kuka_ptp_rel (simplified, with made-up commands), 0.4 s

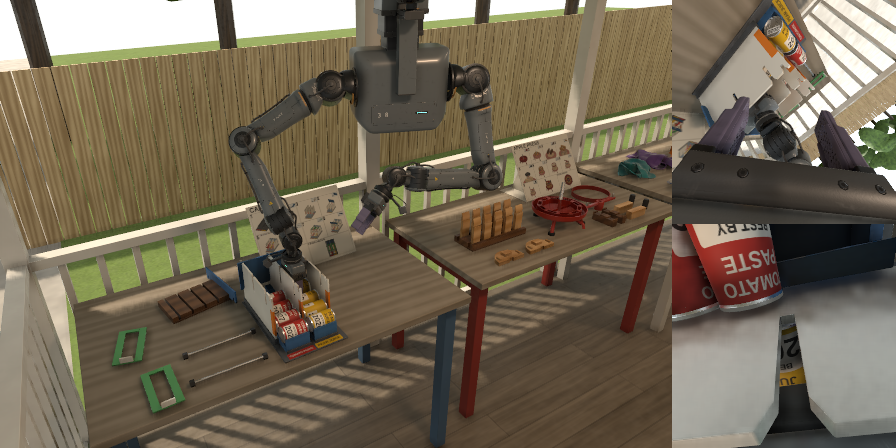R joints 24 66 -81 92 -36 -24 -12, 256 -419 880, 0 0 -100, -92 -40 0, 53. L joints 15 13 -72 113 -11 -59 -29, 284 -191 1121, 34 -64 -69, 74 -27 61, 74. Torso joints 690. Base. Camera 1746 -396 1872, -89 8 -44, 11 99 -4

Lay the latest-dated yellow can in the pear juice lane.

R: PTP_REL {A1 -0.03, A2 0.05, A3 -0.02, A4 0.00, A5 0.05, A6 0.03, A7 -0.03}
R: GRIP(68.4)
